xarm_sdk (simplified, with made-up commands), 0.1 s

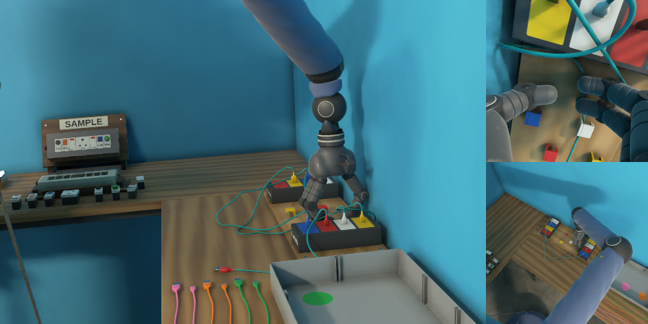R 880 -143 26, 1 -6 -100, -100 -7 0, 23, tips 0 -23 159, 15 22 160, -15 22 160. Base. Camera 340 -1481 537, 23 94 -24, 97 -25 -6
arm.set_servo_cartesian([880.1, -143.0, 26.4, -179.9, -3.7, -86.3])
arm.set_gripper_position(127)
arm.move_thumb(0.0, -23.4, 158.9)
arm.move_index(15.2, 21.6, 160.1)
arm.move_middle(-15.2, 22.0, 160.1)
base.move(0.0, 0.0, 0.0)

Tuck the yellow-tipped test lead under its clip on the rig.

arm.set_servo_cartesian([878.2, -139.9, 43.8, -179.9, -3.7, -86.3])
arm.set_gripper_position(128)
arm.move_thumb(0.0, -23.3, 158.9)
arm.move_index(15.2, 21.9, 160.2)
arm.move_middle(-15.2, 22.8, 159.7)
